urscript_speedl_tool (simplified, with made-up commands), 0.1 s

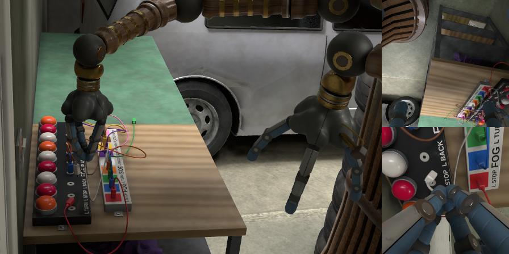R -210 741 1399, 0 100 -5, 73 -4 -69, 0, tips 0 -9 183, 11 1 184, 0 10 184, -10 1 181. L 287 563 1050, -9 98 19, -35 15 -93, 195, tips 0 110 179, 110 0 179, 0 -110 179, -110 0 179. Base. Camera 885, 4 42 91, 100 -10 0

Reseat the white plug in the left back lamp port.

right: speedl(in_tool([-0.002, 0.004, -0.005, 0.01, 0.00, 0.22]), a=5)
right: rq_move(255)
right: set_thumb([0.000, 0.000, 0.000])
right: set_index([0.000, 0.000, 0.000])
right: set_middle([0.000, 0.000, 0.000])
right: set_ring([0.000, 0.000, 0.000])
left: speedl(in_tool([0.000, 0.000, 0.000, 0.00, 0.00, 0.00]), a=5)
left: rq_move(0)
left: set_thumb([0.000, 0.000, 0.000])
left: set_index([0.000, 0.000, 0.000])
left: set_middle([0.000, 0.000, 0.000])
left: set_ring([0.000, 0.000, 0.000])
set_base([0.000, 0.000, 0.00])
